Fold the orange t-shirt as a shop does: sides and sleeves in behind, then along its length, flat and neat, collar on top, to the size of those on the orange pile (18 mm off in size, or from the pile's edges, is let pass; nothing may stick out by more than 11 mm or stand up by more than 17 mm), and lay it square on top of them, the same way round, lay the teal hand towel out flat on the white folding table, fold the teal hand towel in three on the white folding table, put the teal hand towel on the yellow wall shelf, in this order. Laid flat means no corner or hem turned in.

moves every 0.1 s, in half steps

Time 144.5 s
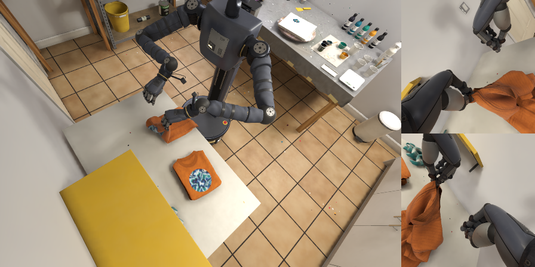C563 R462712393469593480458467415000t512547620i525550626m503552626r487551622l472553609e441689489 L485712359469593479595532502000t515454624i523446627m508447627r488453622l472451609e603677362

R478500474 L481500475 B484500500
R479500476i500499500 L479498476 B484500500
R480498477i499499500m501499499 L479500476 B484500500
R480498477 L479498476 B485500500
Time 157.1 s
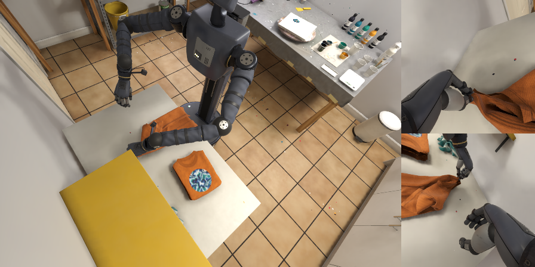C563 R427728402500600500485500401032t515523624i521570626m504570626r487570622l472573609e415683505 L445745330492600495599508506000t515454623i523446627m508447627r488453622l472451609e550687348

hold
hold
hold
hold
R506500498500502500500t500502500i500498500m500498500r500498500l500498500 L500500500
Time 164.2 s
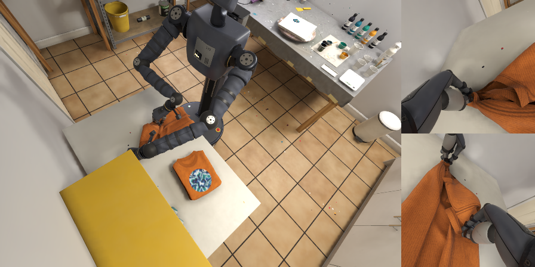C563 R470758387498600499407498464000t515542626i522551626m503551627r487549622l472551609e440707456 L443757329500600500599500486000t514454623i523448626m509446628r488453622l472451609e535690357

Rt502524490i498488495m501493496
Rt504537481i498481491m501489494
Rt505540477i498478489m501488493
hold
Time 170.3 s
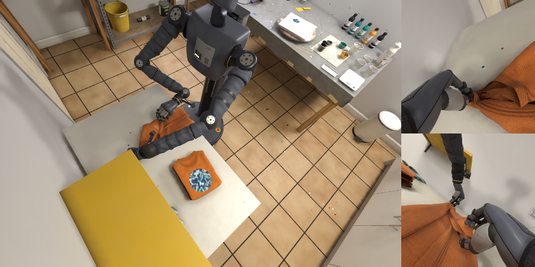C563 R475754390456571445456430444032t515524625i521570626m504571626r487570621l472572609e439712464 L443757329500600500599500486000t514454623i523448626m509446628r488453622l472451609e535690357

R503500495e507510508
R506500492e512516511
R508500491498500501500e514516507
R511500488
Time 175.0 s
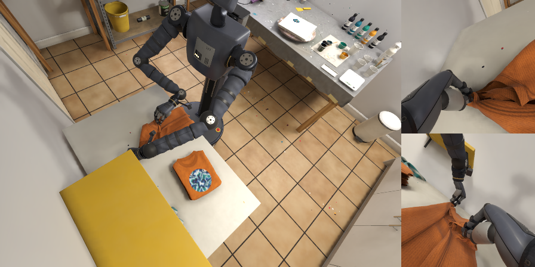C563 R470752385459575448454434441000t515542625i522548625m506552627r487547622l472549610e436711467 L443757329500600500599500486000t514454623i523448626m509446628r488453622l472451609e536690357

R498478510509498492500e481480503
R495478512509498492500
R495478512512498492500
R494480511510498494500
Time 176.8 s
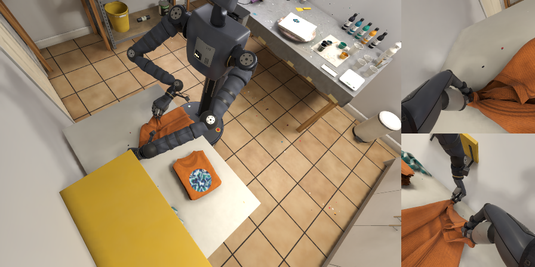C563 R469745389469585457450447431000t515542625i522548625m506552627r487547622l472549610e429704472 L443757329500600500599500486000t514454623i523448626m509446628r488453622l472451609e535690357

R479484513509488498500
R472480514511484498500e461452529
R469476513513482499500e458444531
R468476512514482498500e461442537
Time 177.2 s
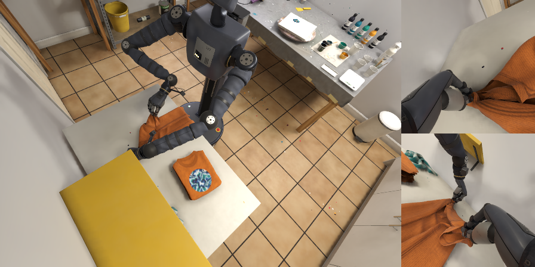C563 R463740392474589462458454422000t515542625i522548625m506552627r487547622l472549610e421695478 L443757329500600500599500486000t514454623i523448626m509446628r488453622l472451609e535690357

R467478510514480498500
R467480508514480498500
R467480508514482501500
R466480503512482505500
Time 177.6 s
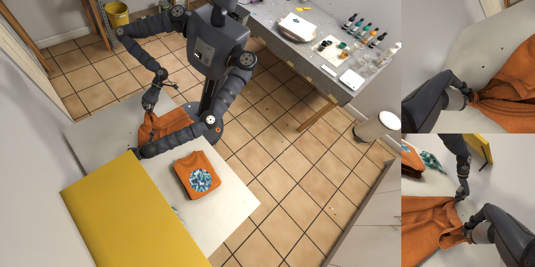C563 R456736395480593468470463412000t515542625i522548625m506552627r487547622l472549610e415683486 L443757329500600500599500486000t514454623i523448626m509446628r488453622l472451609e535690357

R463482500511480506500
R462482499512480508500
R460482497514480507500
R459484493514480507500
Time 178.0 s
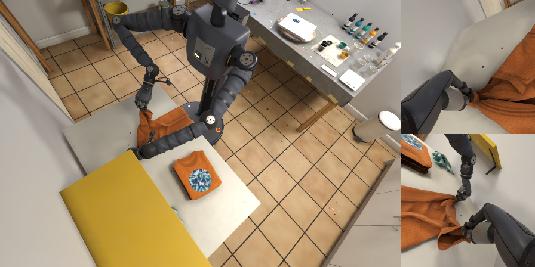C563 R448732395479594474486471405000t515542625i522548625m506552627r487547622l472549610e412672491 L443757329500600500599500486000t514454623i523448626m509446628r488453622l472451609e535690357

R460486490512480508500e491446508 L500500500
R461488489512480508500
R463488485512482508500
R466492482512480508500
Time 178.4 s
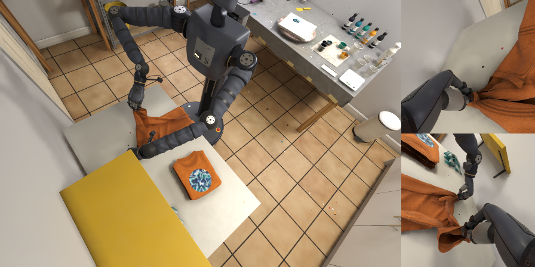C563 R439730392477595480501480402000t515542625i522548625m506552627r487547622l472549610e410662492 L443757329500600500599500486000t514454623i523448626m509446628r488453622l472451609e535690357

R469494479511478509500
R470496478509478513500
R472498477509476516500
R469498477509476516500
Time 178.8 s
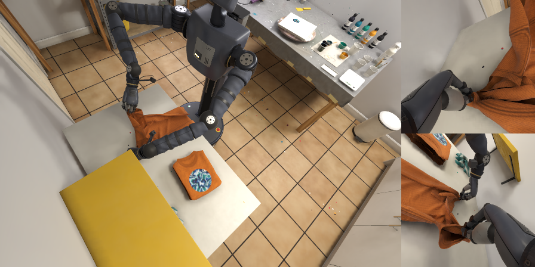C563 R432729388472594483520488403000t515542625i522548625m506552627r487547622l472549610e411654487 L443757329500600500599500486000t514454623i523448626m509446628r488453622l472451609e535690357

R469498474510476515500
R473498475509478513500
R476498479506482513500
R481498485505486509500
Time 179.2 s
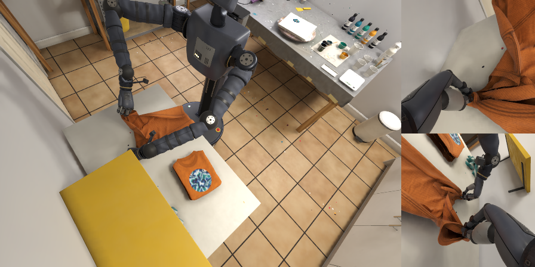C563 R426728383465592484535497406000t515542625i522548625m506552627r487547622l472549610e412646480 L443757329500600500599500486000t514454623i523448626m509446628r488453622l472451609e535690357

R486498491502492506500e504492489
R493498495500496503500e500504497
Re498508501
hold
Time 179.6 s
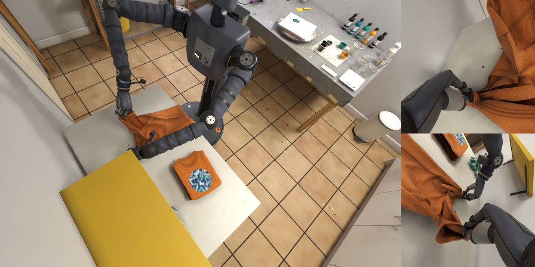C563 R424728381463591483540499408000t515542625i522548625m506552627r487547622l472549610e413644478 L443757329500600500599500486000t514454623i523448626m509446628r488453622l472451609e535690357

hold
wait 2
R500500500
R498502501
R495502504
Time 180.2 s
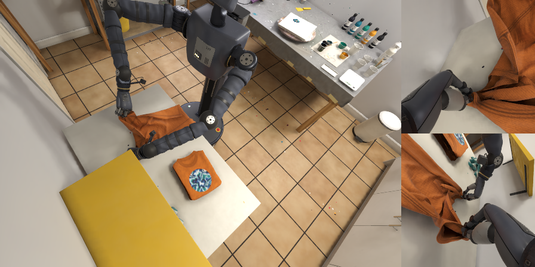C563 R423728381463591483540499408000t515542625i522548625m506552627r487547622l472549610e413645478 L443757329500600500599500486000t514454623i523448626m509446628r488453622l472451609e535690357

R491504511499502496500
R485506516498504491500
R479510521495506488500
R473512524494508487500e490526543
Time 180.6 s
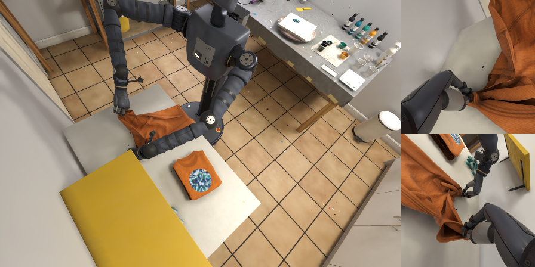C563 R420730385469593482537494407000t515542625i522548625m506552627r487547622l472549610e412646483 L443757329500600500599500486000t514454623i523448626m509446628r488453622l472451609e535690357

R473516526494508487500e491530542
R473518526494508487500
R474518525494508487500
R476518524494508487500e496520532
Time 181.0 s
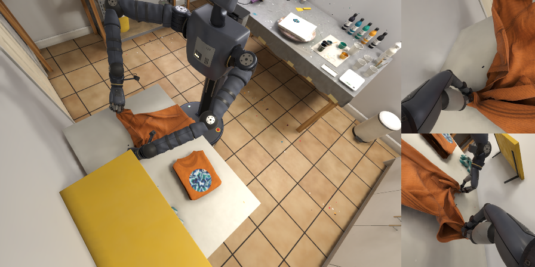C563 R414734391477595479530487406000t515543625i522548625m506552627r487547622l472549610e411651491 L443757329500600500599500486000t514454623i523448626m509446628r488453622l472451609e535690357

R477522523492506488500e498524534
R479524524491506487500e498520525 Le497496497
R480524523491506487500e501514520
R480524520492506488500e500526524 L499498498500500500500
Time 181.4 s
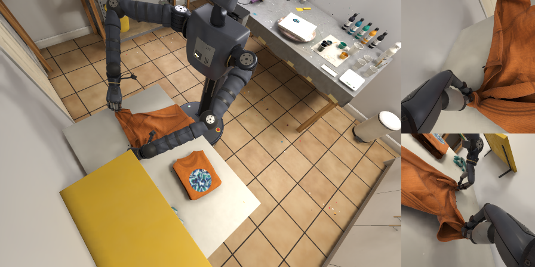C563 R410739395485595474524478405000t515543625i522548625m506552627r487547622l472549610e410655497 L443757329500600500599500486000t514454623i523448626m509446628r488453622l472451609e535689357

R483530520491504489500e503564540 L501502502
R483530520489504488500e509586556
R480532523491504489500
R483532523491504489500
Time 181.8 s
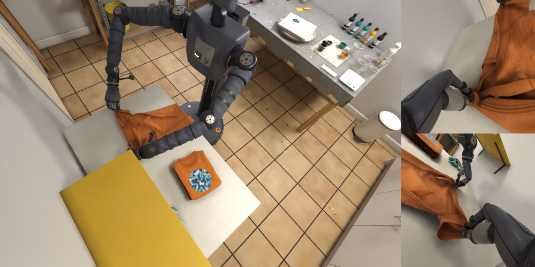C563 R407746400492594468518470406000t515543625i522548625m506552627r487547622l472549610e412670506 L443757329500600500599500486000t514454623i523448626m509446628r488453622l472451609e535690357

R487532519491504489500
R489530515492504491500
R489524512492504494500
R494516508493504495500
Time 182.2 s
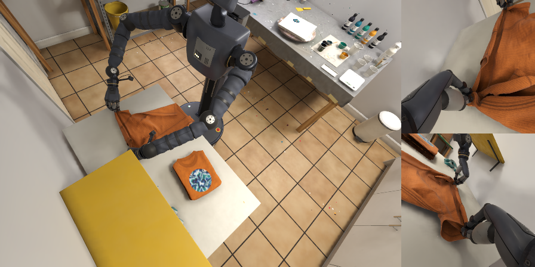C563 R404752403497593463513463408000t515543625i522548625m506552627r487547622l472549610e416683513 L443757329500600500599500486000t514454623i523448626m509446628r488453622l472451609e535690357

R497508505
hold
hold
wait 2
R500500500
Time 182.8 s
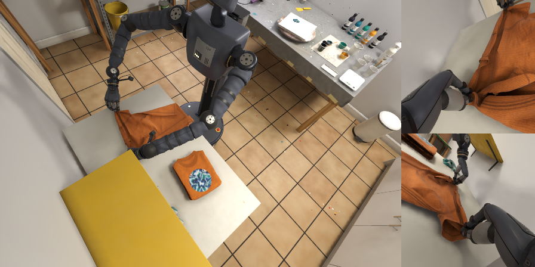C563 R404753403498592462512462408000t515543625i522548625m506552627r487547622l472549610e417685513 L443757329500600500599500486000t514454623i523448626m509446628r488453622l472451609e535690357

hold
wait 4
L499506498
L499512498
L499510498
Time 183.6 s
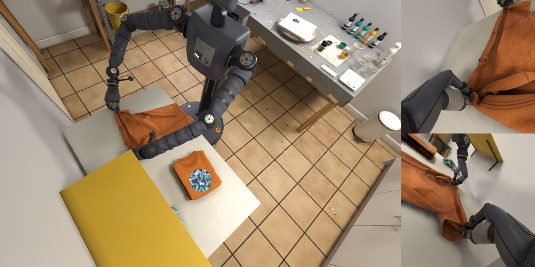C563 R404753403498592462512462408000t515543625i522548625m506552627r487547622l472549610e417685513 L443758329500600500599500486000t514454623i523448626m509446628r488453622l472451609e534690358

hold
hold
hold
hold
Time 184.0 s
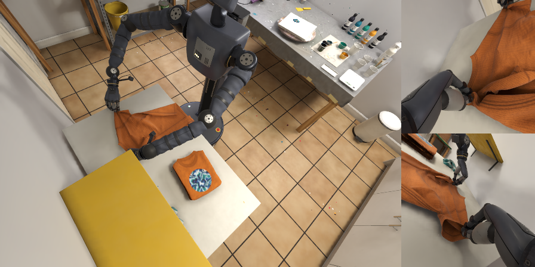C563 R404753403498592462512462408000t515543625i522548625m506552627r487547622l472549610e417685513 L443759329500600500599500486000t514454623i523448626m509446628r488453622l472451609e534690358

Lt506469482i496522489m496515491r500498500l500498500
Lt503488493i498507496m496502496r499489501l498491501
Lt503516501i499487500m499487498r499479501l499480501
Lt504528502i499481500m501482498r500478501l500479500
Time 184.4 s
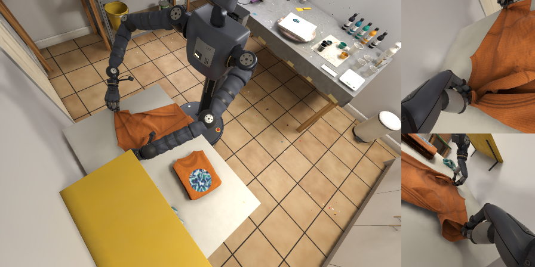C563 R404753403498592462512462408000t515543625i522548625m506552627r487547622l472549610e417685513 L443759329500600500599500486000t512454621i522445626m503441626r487442623l470441610e534690358

Lt504531502i498481499m501483498r501487499
Lt501517501i499488499m501491500r501492499l501492499
Lt500505500i500495499m501497500l501494499
Lt500499500i500499500
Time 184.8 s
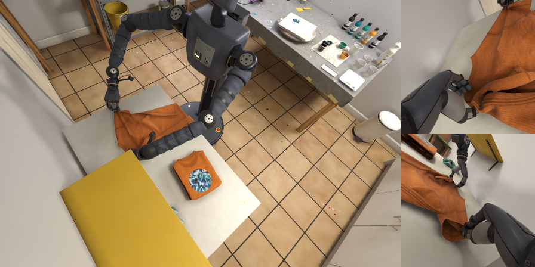C563 R404753403498592462512462408000t515543625i522548625m506552627r487547622l472549610e417685513 L443759329500600500599500486042t515482624i521426625m504426625r488427622l472425609e534690358

Ll501498500
hold
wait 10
L501492502501498502500t500508500i500492500m500492500r500491500l500492500
L500482503501496504500t500509500i500491500m500491500
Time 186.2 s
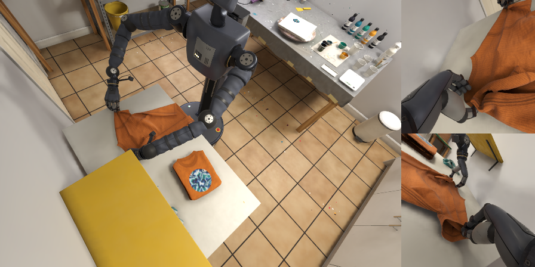C563 R404753403498592462512462408000t515543625i522548625m506552627r487547622l472549610e417685513 L443758329500600500599501486043t515482624i521424625m504424625r488424622l473421610e534690357

L501466504499492508500
L501454510501490513500l500498500
L500460516500486516500
L496472522500482518500
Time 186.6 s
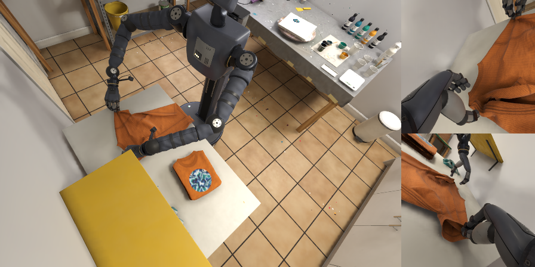C563 R404753403498592462512462408000t515543625i522548625m506552627r487547622l472549610e417685513 L442750331491600500599509494057t515489624i521417625m504417625r488417622l472415609e544690352

L489484530499480520500
L483490539497480518500
L477490549497480518500
L474492555497480518500
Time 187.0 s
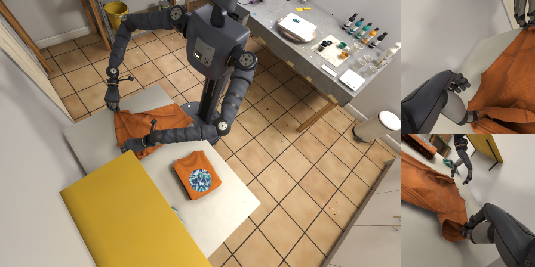C563 R404753403498592462512462408000t515543625i522548625m506552627r487547622l472549610e417685513 L438747339477597495597523508058t515489624i521417625m504417625r488417622l472415609e551692350

L471494555497480518500
L468494554496480520500
L467496553496478520500
L470498548496478520500
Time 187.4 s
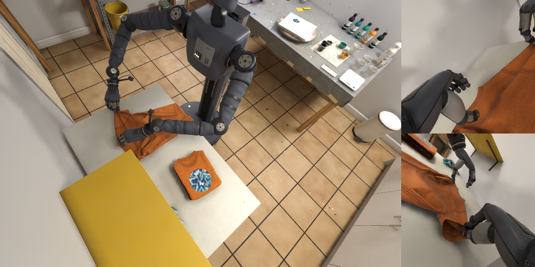C563 R404753403498592462512462408000t515543625i522548625m506552627r487547622l472549610e417685513 L431746351465593489590537522058t515489624i521417625m504417625r488417622l472415609e550704357

L475498541496480520500
L481502533496480517500
L486508520496484514500
L491516511498490510500
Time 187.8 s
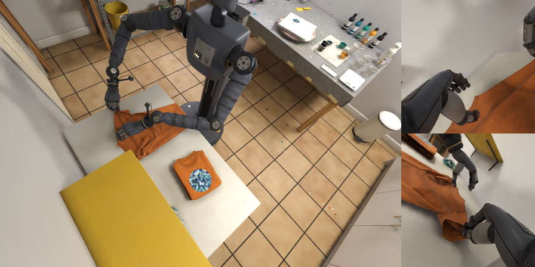C563 R404753403498592462512462408000t515543625i522548625m506552627r487547622l472549610e417685513 L426746358455588481581548533058t515489624i521417625m504417625r488417622l472415609e548716370

L494522505
L497520503
L499512498
hold
